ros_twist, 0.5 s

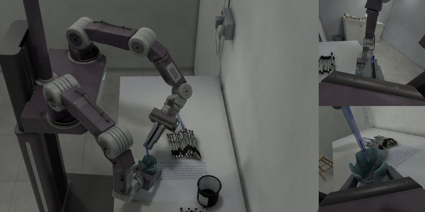R 370 -186 39, 30 81 -50, 94 -34 0, 79. L 365 -197 202, -46 -78 -42, -86 51 0, 8. Camera 457 -1340 1485, -3 73 -68, 100 6 2

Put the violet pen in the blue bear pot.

right_twist: {linear: {x: 0.000, y: 0.000, z: 0.000}, angular: {x: 0.00, y: 0.00, z: 0.00}}
right_gripper: {position: 0.074}
left_twist: {linear: {x: 0.011, y: 0.022, z: -0.125}, angular: {x: 0.00, y: 0.00, z: 0.00}}
left_gripper: {position: 0.000}
